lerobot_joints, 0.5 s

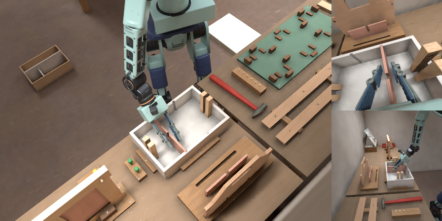R joints 28 55 -10 114 -71 -45 -160, 542 -172 64, 62 27 -73, 40 -91 0, 33. Torso joints 427. Base. Camera 1050 -235 1092, -53 6 -84, 27 96 -10
{"j1.pos": 27.7, "j2.pos": 54.9, "j3.pos": -9.9, "j4.pos": 113.7, "j5.pos": -71.0, "j6.pos": -45.2, "j7.pos": -159.9, "grip.pos": 24, "t1.pos": 426.6, "forward.pos": 0.0, "left.pos": 0.0, "turn_left.pos": 0.0}

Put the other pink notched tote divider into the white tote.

{"j1.pos": 27.4, "j2.pos": 52.8, "j3.pos": -10.0, "j4.pos": 114.6, "j5.pos": -72.2, "j6.pos": -44.6, "j7.pos": -158.3, "grip.pos": 25, "t1.pos": 426.7, "forward.pos": 0.0, "left.pos": -0.1, "turn_left.pos": 0.0}
